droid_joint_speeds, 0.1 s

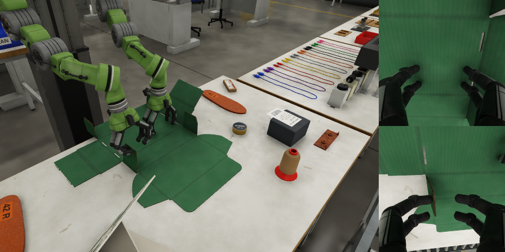R joints -7 24 29 44 153 98 66, 670 -111 68, 27 9 -96, -3 100 8, 38, tips 18 -23 129, 18 31 131, -18 30 130, -18 -31 131. L joints -13 16 38 37 35 -110 -41, 575 80 17, 2 0 -100, 0 100 0, 85, tips 18 50 146, 18 -52 146, -18 -50 146, -18 49 147. Torso joints 793. Base. Camera 1258 -471 663, -55 58 -60, 71 70 3

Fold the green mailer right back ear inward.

[-0.19, 0.35, -0.32, -0.30, 0.03, -0.20, 0.28, 0.64, 0.000, -0.019, 0.018, 0.000, 0.000, 0.000, 0.000, 0.000, 0.000, 0.000, 0.000, 0.000, 0.00, -0.01, 0.00, 0.00, 0.00, 0.00, 0.00, 0.33, 0.000, 0.000, 0.000, 0.000, 0.000, 0.000, 0.000, 0.000, 0.000, 0.000, 0.000, 0.000, 0.001, 0.000, 0.000, 0.00]
